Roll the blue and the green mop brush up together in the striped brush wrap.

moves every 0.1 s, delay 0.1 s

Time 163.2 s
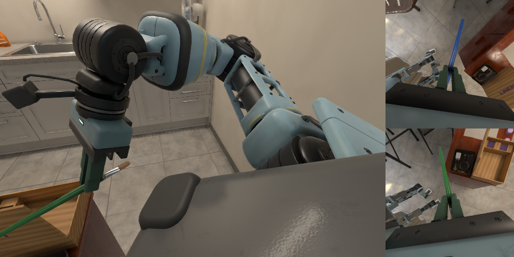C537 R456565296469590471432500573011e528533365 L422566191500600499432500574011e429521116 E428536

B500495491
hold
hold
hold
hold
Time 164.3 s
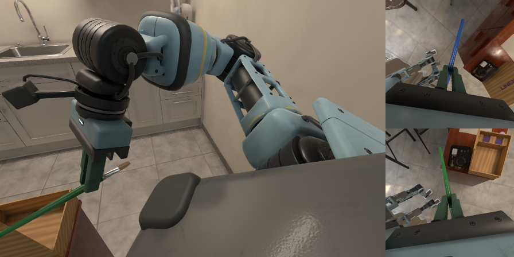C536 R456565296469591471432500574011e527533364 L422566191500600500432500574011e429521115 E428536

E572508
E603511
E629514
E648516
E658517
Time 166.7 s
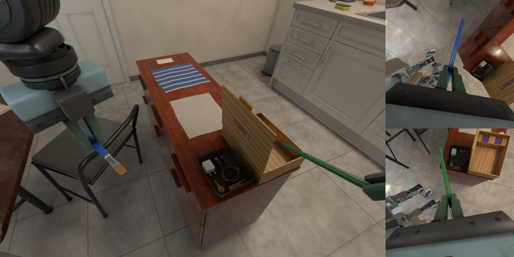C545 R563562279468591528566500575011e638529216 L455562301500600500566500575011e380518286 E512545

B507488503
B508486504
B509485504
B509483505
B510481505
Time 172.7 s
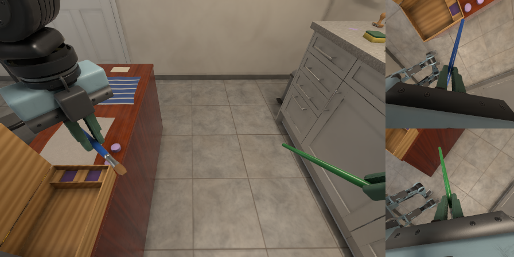C545 R563562279468591528566500575011e638529216 L455562301500600500566500575011e380518286 E512545

B505490503
B504492502
B504494502
B503496501
B501497501
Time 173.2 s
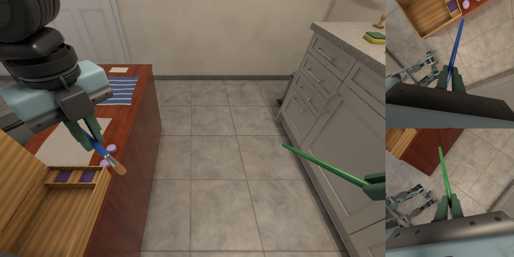C545 R563562279468591528566500575011e638529216 L455562301500600500566500575011e380518286 E512545

hold
B502499500
B505499501
B509499502
B513498502
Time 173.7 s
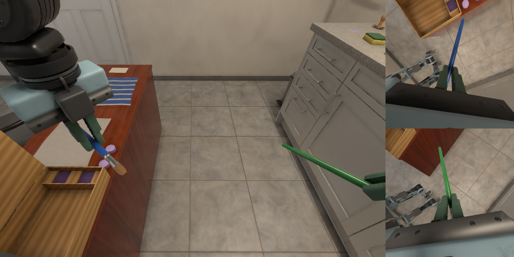C545 R563562279468591528566500575011e638529216 L455562301500600500566500575011e380518286 E512545

B516497503
B519497504
B523497505
B526496505
B529495506
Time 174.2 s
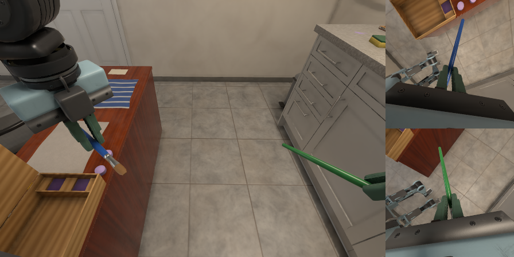C545 R563562279468591528566500575011e638529216 L455562301500600500566500575011e380518286 E512545

B533495507
B536494507
B539494508
B542494508
B544493509
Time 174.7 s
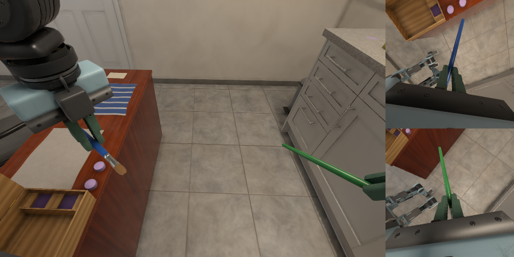C545 R563562279468591528566500575011e638529216 L455562301500600500566500575011e380518286 E512545

B547492510
B550492510
B553492510
B555492511
B558492512
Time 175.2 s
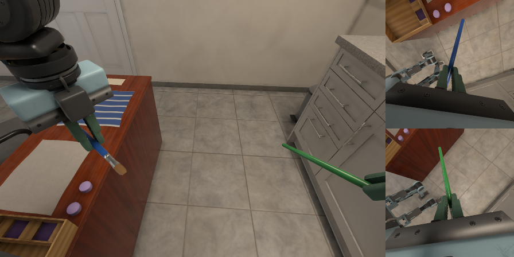C545 R563562279468591528566500575011e638529216 L455562301500600500566500575011e380518286 E512545

B560491512
B562490513
B564490513
B566490513
B568490514
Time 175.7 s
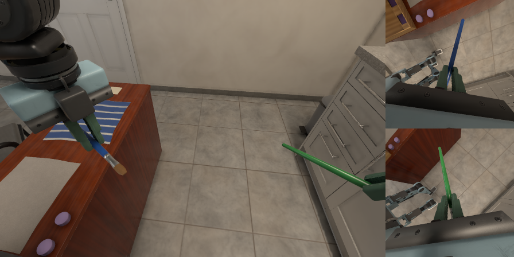C545 R563562279468591528566500575011e638529216 L455562301500600500566500575011e380518286 E512545

B569490514
B570490514
B572489514
B573489515
B574489515
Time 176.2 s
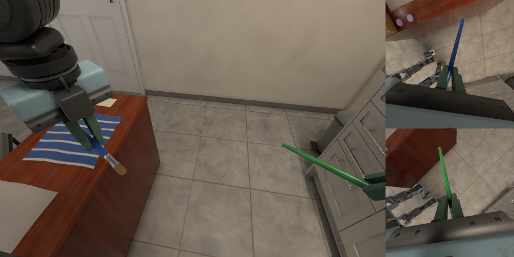C545 R563562279468591528566500575011e638529216 L455562301500600500566500575011e380518286 E512545

B574489515
B575489515
B576489516
B576489516
B576488515
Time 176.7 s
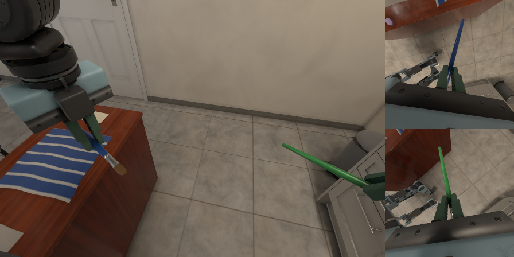C545 R563562279468591528566500575011e638529216 L455562301500600500566500575011e380518286 E512545

B576488515
B576489516
B576489516
B575489515
B574489515
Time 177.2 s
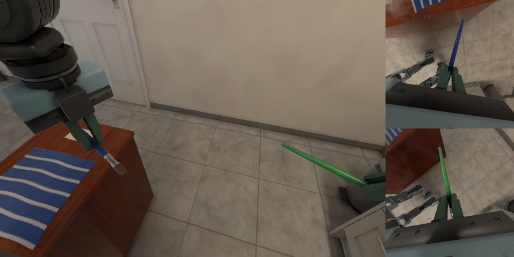C545 R563562279468591528566500575011e638529216 L455562301500600500566500575011e380518286 E512545

B574489515
B573489515
B571489514
B570489514
B569490514
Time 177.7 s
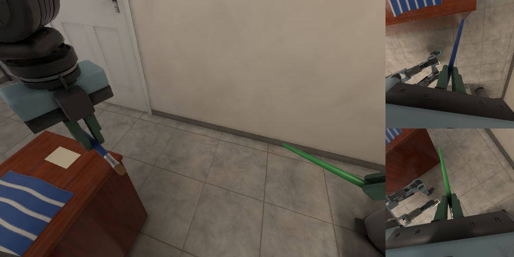C545 R563562279468591528566500575011e638529216 L455562301500600500566500575011e380518286 E512545

B567490514
B565490513
B563490512
B562491512
B560491512
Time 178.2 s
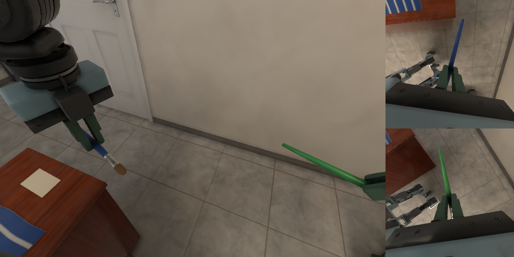C545 R563562279468591528566500575011e638529216 L455562301500600500566500575011e380518286 E512545

B557491512
B554492511
B552492511
B549492510
B547493509
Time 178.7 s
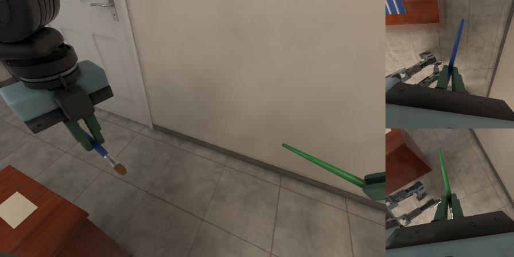C545 R563562279468591528566500575011e638529216 L455562301500600500566500575011e380518286 E512545

B544494509
B541494509
B537494508
B534494507
B532495506
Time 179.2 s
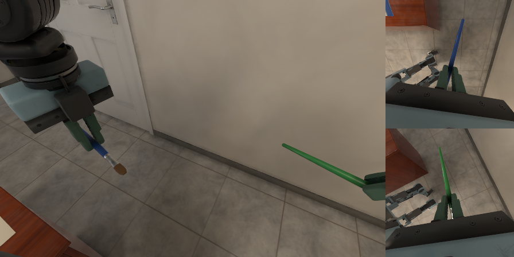C545 R563562279468591528566500575011e639529218 L455562301500600500566500575011e381518287 E512545

B529496505
B525496505
B521496505
B518497504
B515498503
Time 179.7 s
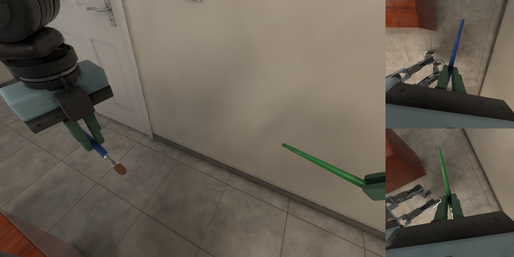C545 R563562279468591528566500575011e638529216 L455562301500600500566500575011e380518286 E512545

B511498502
B508499501
hold
B501500500
hold
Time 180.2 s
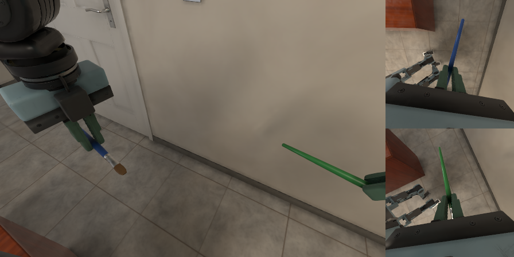C545 R563562279468591528566500575011e638529216 L455562301500600500566500575011e380518286 E512545

hold
hold
hold
hold
hold
B501499503
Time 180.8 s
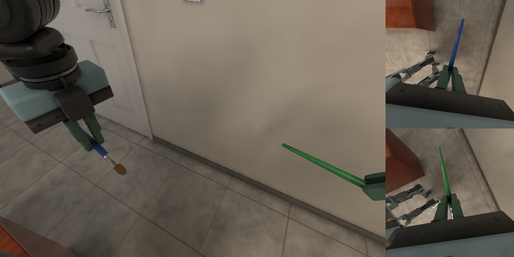C545 R563562279468591528566500575011e638529216 L455562301500600500566500575011e380518286 E512545

B503498509
B506496517
B509495524
B511493530
B513492537
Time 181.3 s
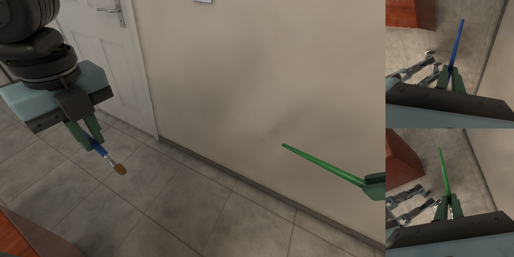C545 R563562279468591528566500575011e638529214 L455562301500600500566500575011e381518287 E512545

B516491544
B518490550
B520488555
B522487560
B524486565
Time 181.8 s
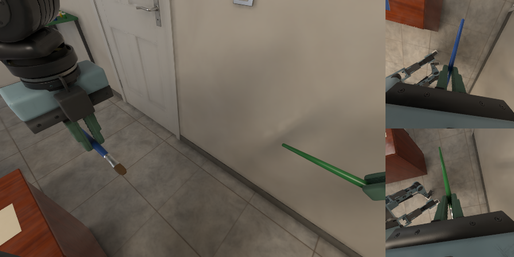C545 R563562279468591528566500575011e638529212 L455562301500600500566500575011e381518287 E512545

B526486570
B527485574
B528485577
B529484580
B530484582
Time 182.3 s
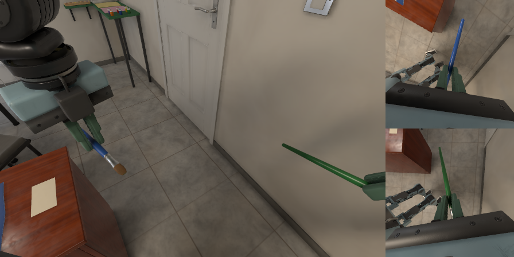C545 R563562279468591528566500575011e638529216 L455562301500600500566500575011e380518286 E512545

B531483583
B531483584
B531483585
B531483585
B531483584
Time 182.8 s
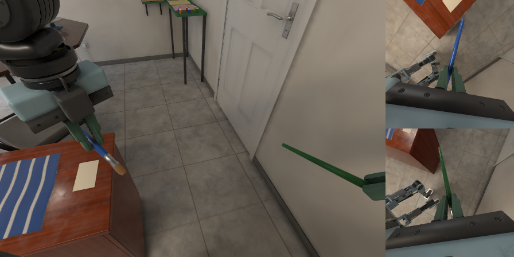C545 R563562279468591528566500575011e637529210 L455562301500600500566500575011e382518288 E512545

B531484582
B530484580
B528484577
B527485574
B526486570
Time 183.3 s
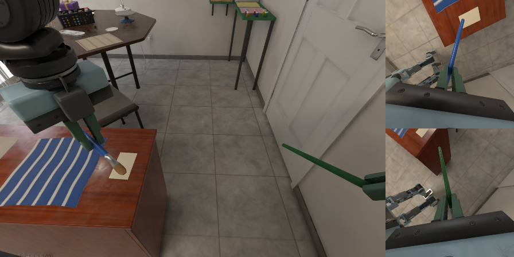C545 R563562279468591528566500575011e638529216 L455562301500600500566500575011e380518286 E512545

B524486566
B522487561
B520489556
B518490550
B516490544
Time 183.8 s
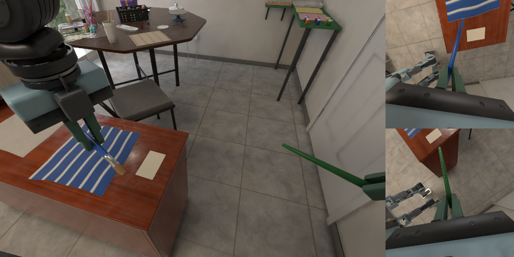C545 R563562279468591528566500575011e638529213 L455562301500600500566500575011e381518287 E512545

B514491538
B511493531
B508495524
B506497517
B504498510
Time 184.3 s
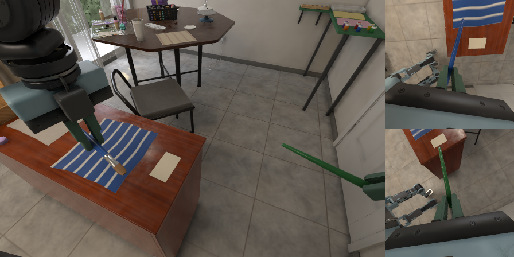C545 R563562279468591528566500575011e638529216 L455562301500600500566500575011e380518286 E512545

hold
B503498501
B507496502
B512493504
B517490505
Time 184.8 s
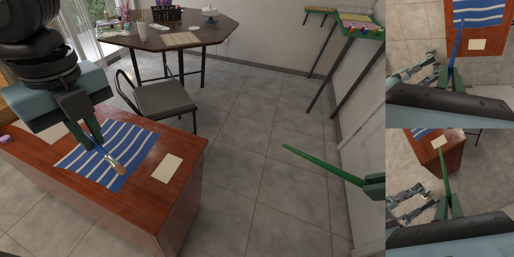C545 R563561279468591528566500575011e638529216 L455562301500600501566500575011e380518286 E512545

B522487507
B526485508
B531483509
B535481510
B538478511
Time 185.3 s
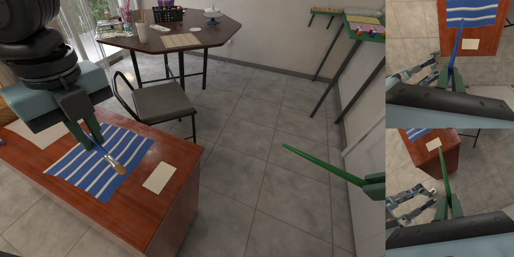C545 R563562279468591528566500575011e637529214 L455562301500600500566500575011e379518285 E512545

B542476512
B546474514
B549473515
B552471515
B555470516
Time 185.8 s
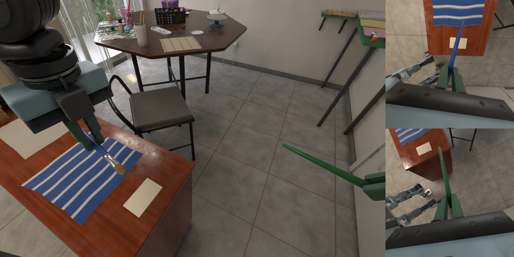C545 R563562279468591528566500575011e638529216 L455562301500600500566500575011e380518286 E512545

B557468517
B559467518
B561466518
B563465518
B564465519
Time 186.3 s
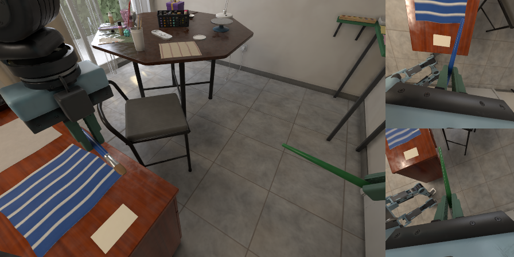C545 R563562279468591528566500575011e636529212 L455562301500600500566500575011e378518284 E512545

B565464519
B566464519
B566464519
B565464519
B565464519
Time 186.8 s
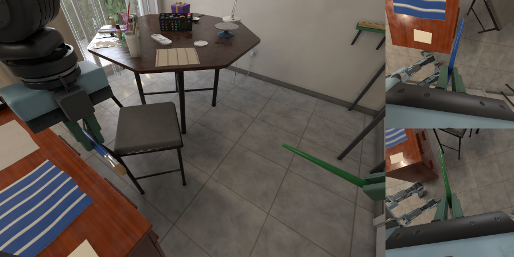C545 R563562279468591528566500575011e635529212 L455562301500600500566500575011e378518284 E512545

B564465519
B563465519
B561466518
B559467517
B557469517
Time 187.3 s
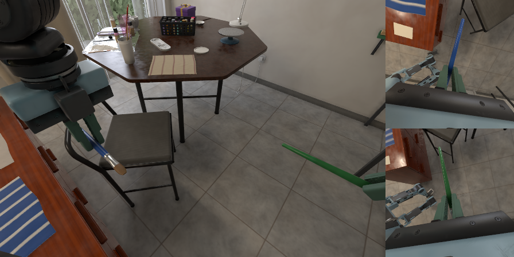C545 R563562279468591528566500575011e636529212 L455562301500600500566500575011e378518284 E512545

B555470516
B552471515
B548473514
B545475514
B542476513
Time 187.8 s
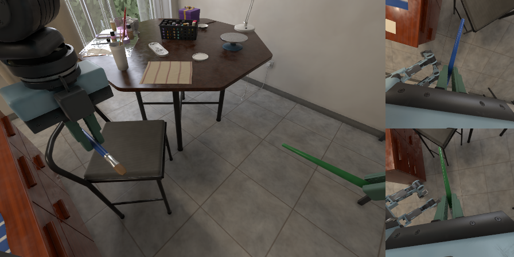C545 R563562279468591528566500575011e638529216 L455562301500600500566500575011e380518286 E512545

B538478511
B534481510
B530483509
B525486508
B521488506
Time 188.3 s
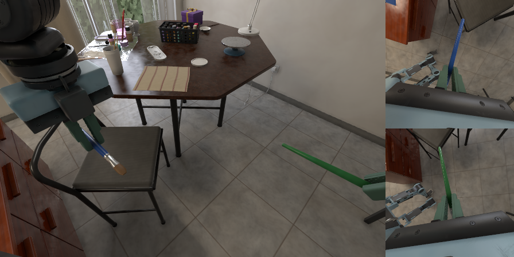C545 R563562279468591528566500575011e637529214 L455562301500600500566500575011e379518285 E512545

B516491505
B512493503
B507496502
hold
hold
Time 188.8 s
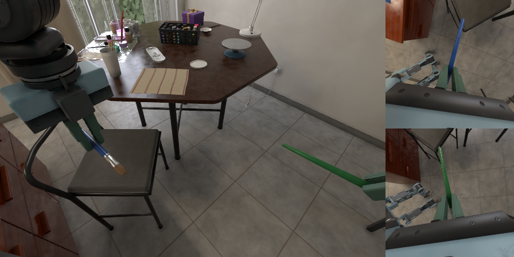C545 R563562279468591528566500575011e638529216 L455562301500600500566500575011e380518286 E512545

hold
B502499501
B507497504
B514495508
B521493513
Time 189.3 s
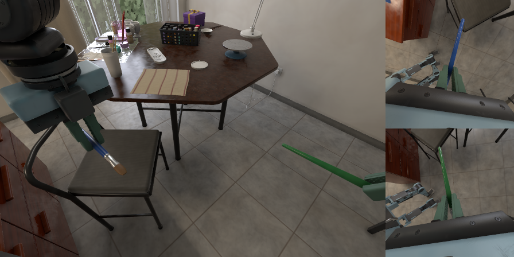C545 R563562279468591528566500575011e638529216 L455562301500600501566500575011e380518286 E512545

B527490517
B533488521
B539486524
B544484528
B549483531
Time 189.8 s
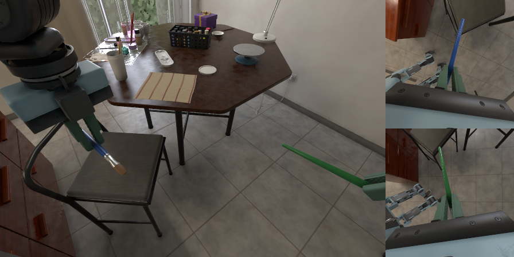C545 R563562279468591528566500575011e637529213 L455562301500600501566500575011e380518285 E512545

B554482533
B558480536
B561479538
B564478540
B566478541
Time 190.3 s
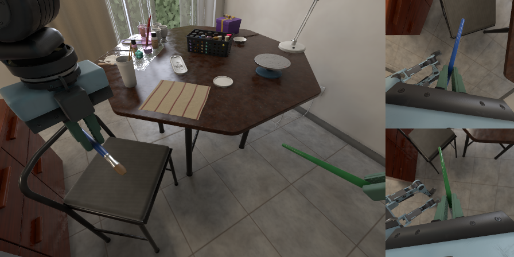C545 R563562279468591528566500575011e636529211 L455562301500600500566500575011e379518285 E512545

B568478543
B569477543
B569477543
B568477543
B567477542
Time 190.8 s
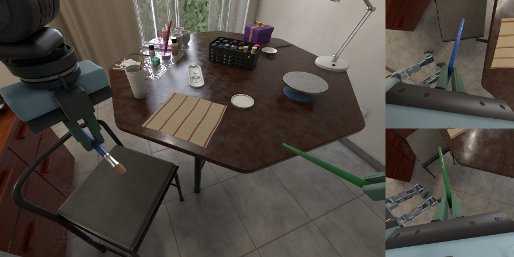C545 R563562279468591528566500575011e638529216 L455562301500600500566500575011e380518286 E512545

B566478541
B563479539
B560480537
B556481535
B552482533
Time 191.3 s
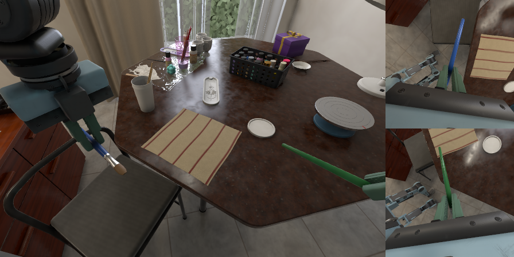C545 R563562279468591528566500575011e636529211 L455562301500600500566500575011e380518284 E512545

B547483530
B542485526
B536487522
B530489519
B524492515
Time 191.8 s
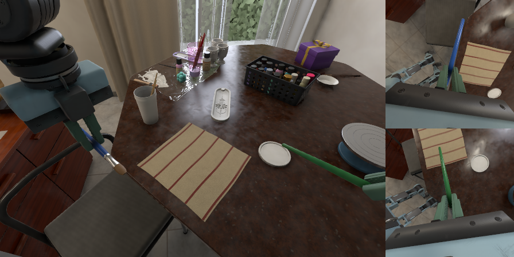C545 R563562279468591528566500575011e637529213 L455562301500600500566500575011e380518285 E512545

B517494511
B511496507
hold
hold
hold
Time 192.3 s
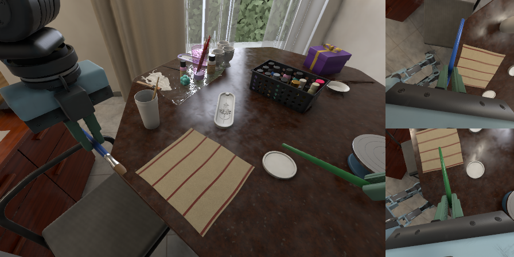C545 R563562279468591528566500575011e638529216 L455562301500600500566500575011e380518286 E512545

hold
hold
hold
hold
hold
R495504503
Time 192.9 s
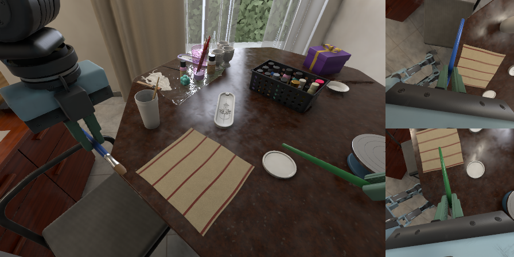C545 R563562279468591528566500575011e638529216 L455562301500600500566500575011e380518286 E512545

R489508507
R480514511
R473519515
R466524519
R463526521e481496544
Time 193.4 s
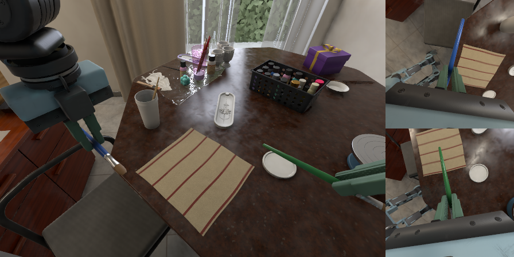C545 R555567284468591528566500575011e635528226 L455562301500600500566500575011e380518286 E512545

R462527521
R462527521501501500500
R462527522
R462527522
R461527522e467508539
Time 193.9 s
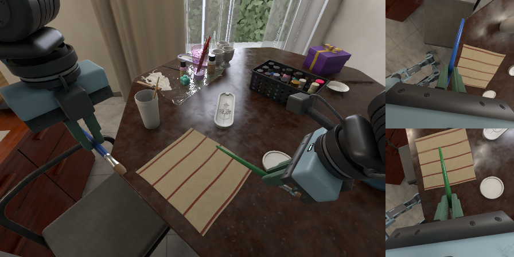C545 R532583296469591528566500575011e620530255 L455562301500600500566500575011e380518286 E512545

R461528522e466509536
R462527522e465512532
R463527521500501500500e465515529
R466524520e464513525
R470522517
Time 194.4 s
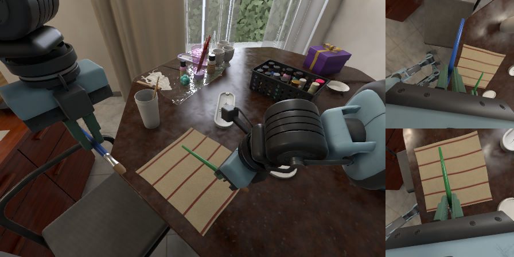C545 R512598308469591528567500574011e600536272 L455562301500600500566500575011e380518286 E512545

R477516513
R485510509
R494505505
hold
R500500500
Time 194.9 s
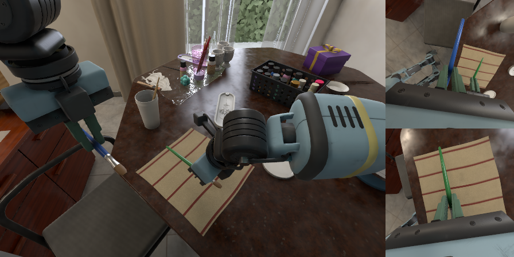C545 R503605313469591528567500574011e593540276 L455563301500600500566500575011e380518286 E512545

hold
R500501500
R501506500
R502514499
R502522499
R502526500500501501500
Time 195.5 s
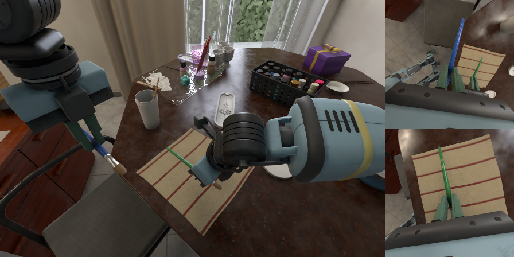C545 R504608313469591528567500574011e593542276 L455563301500600500566500575011e380518286 E512545

R501523500
R501517500500500500510
R500508500501500500505
hold
R500500500500500500500
